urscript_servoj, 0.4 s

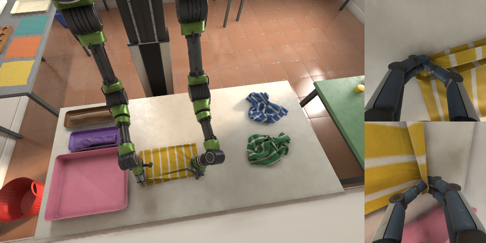R joints -8 22 68 5 -96 6, 658 -128 26, 54 8 -84, 84 -2 54, 0, tips 0 -4 145, 12 5 147, -12 5 148. L joints 4 29 56 41 -91 59, 659 178 22, 23 -7 -97, -35 -94 -2, 0, tips 0 5 143, 12 -4 145, -12 -8 146. Torso joints 681. Base. Camera 822 88 1057, -44 5 -90, 14 99 -1
servoj([-0.1412, 0.3862, 1.1862, 0.0921, -1.6828, 0.1081]) # right
rq_move(255) # right
set_thumb([0.000, -0.004, 0.145]) # right
set_index([0.012, 0.005, 0.147]) # right
set_middle([-0.012, 0.005, 0.148]) # right
servoj([0.0698, 0.5003, 0.9738, 0.7097, -1.5869, 1.0251]) # left
rq_move(255) # left
set_thumb([0.000, 0.005, 0.143]) # left
set_index([0.012, -0.004, 0.145]) # left
set_middle([-0.012, -0.008, 0.146]) # left
set_torso([0.681])
set_base([0.000, 0.000, 0.0000])

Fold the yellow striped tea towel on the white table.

servoj([-0.1371, 0.4190, 1.1461, 0.0979, -1.7199, 0.1075]) # right
rq_move(254) # right
set_thumb([0.000, 0.008, 0.139]) # right
set_index([0.012, -0.005, 0.142]) # right
set_middle([-0.012, -0.007, 0.142]) # right
servoj([0.0728, 0.5036, 0.9730, 0.7087, -1.5974, 1.0187]) # left
set_thumb([0.000, 0.006, 0.143]) # left
set_index([0.012, -0.005, 0.145]) # left
set_middle([-0.012, -0.006, 0.145]) # left
set_base([0.000, 0.000, 0.0001])
